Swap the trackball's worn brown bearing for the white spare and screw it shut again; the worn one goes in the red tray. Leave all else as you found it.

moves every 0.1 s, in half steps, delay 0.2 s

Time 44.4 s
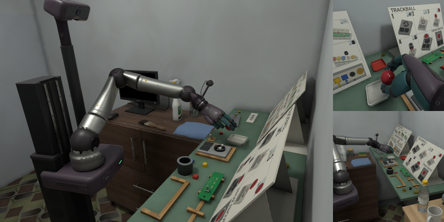C519 R567599474568573506522487403037t515521624i524572625m506574625r490542556l478542551e440549520

hold
hold
hold
R506514500
R515530501
R525550502
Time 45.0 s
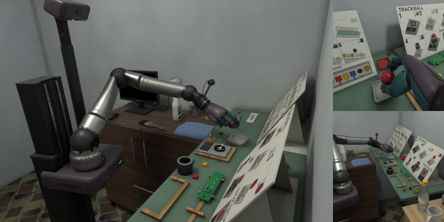C519 R570598477568573509527487405037t515521624i524572625m506574625r490543555l478542551e441548519

R528560503
R526564505
R520562503
R510552501
R504536499
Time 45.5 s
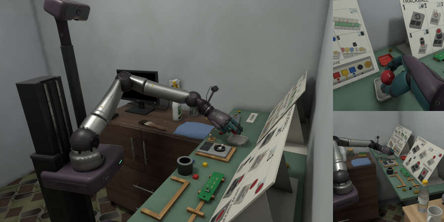C519 R575608478568573509527487405037t515521624i524572625m506574625r490543555l478542551e447555521

R501518498
hold
hold
hold
hold
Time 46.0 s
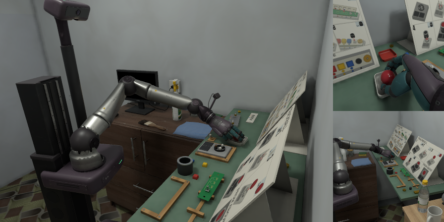C519 R576615478568573509527487405037t515521624i524572625m506574625r490543555l478542551e450560523

hold
hold
R497496501
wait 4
Rt500505500i499497500m500497500
Rt500499500i500499500m500499500
Rt500498500i500502500m500502500
Rt500497500i500505500m500505500
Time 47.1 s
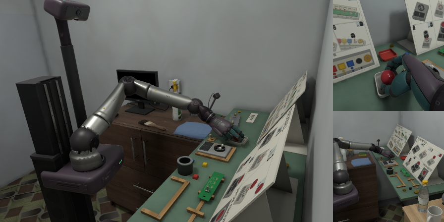C519 R576615478568573509527487405038t515520624i524572625m506574625r490543555l478542551e450560523

hold
Rt500498500m500502500r500499501l500499501
Rt500498500i500502500m500501500r500499502l500500503
Rr500499505l500499504
R494492498r500499504l501497504
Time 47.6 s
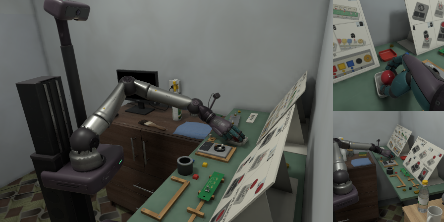C519 R576615478568573509527487405046t515517624i524577625m506578625r490543556l478541551e450560523

R492482497r500498506l501498504
R486464497l501499504
R480448495r500499504
R472432495
R465418492r500500502
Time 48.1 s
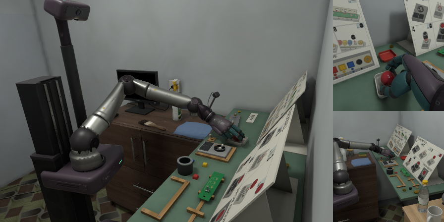C519 R576613478568573509527487405048t515515624i524578625m506579625r490540563l479539558e449558522

R464420494
R470432494
R480454495
R489476496
hold
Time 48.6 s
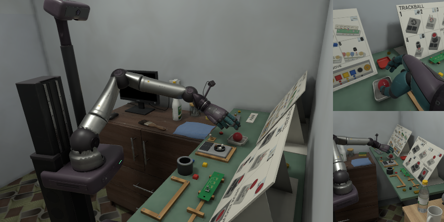C519 R570599478568573509527487405048t515515624i524578625m506579625r490540566l479539559e441549520

R496496499
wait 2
Rt501499500i500502500m500499500
Rt500493501i498509502m500489495
Rt500484501i495516501m499474480
Rt500478499i495522498m500469462
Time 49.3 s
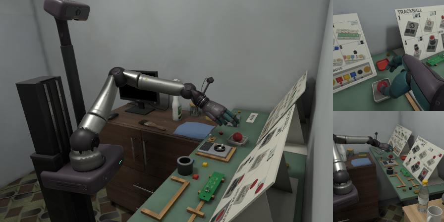C519 R569596477568573509527487405049t515515624i524579625m506579625r490540566l479539559e440547519

Rt500480498i494517497m501479458
hold
hold
Rm500500496
hold
